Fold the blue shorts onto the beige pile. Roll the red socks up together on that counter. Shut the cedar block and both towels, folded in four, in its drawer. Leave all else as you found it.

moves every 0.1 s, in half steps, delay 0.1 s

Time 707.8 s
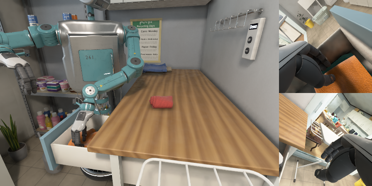C521 R408540364523596484579472445030t515524624i521570625m504570625e315506421 L435606380500600498512502599021t515471624i521435625m504435625e494537449

L498480498
L498476498
L500474500
L500472500
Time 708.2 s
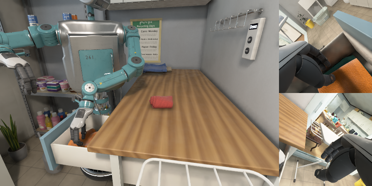C521 R407540364523596484579472445030t515524624i521570625m504570625e315506421 L435602379500600498512502599021t515471624i521435625m504435625e495535448

L500468500
L502466502500496498500
L503464508502492498500
L505458513502490500500e515484492
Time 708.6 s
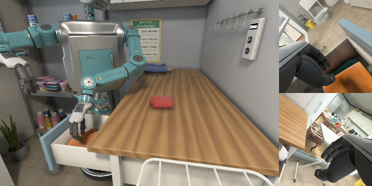C521 R407540364523596484579472445030t515524624i521570625m504570625e315506421 L435594380500600499510501600021t515471624i521435625m504435625e497533447

L506454517502490500500e519482492
L506456521502492500500e519484496
L507456523502490500500
L507456527502488500500
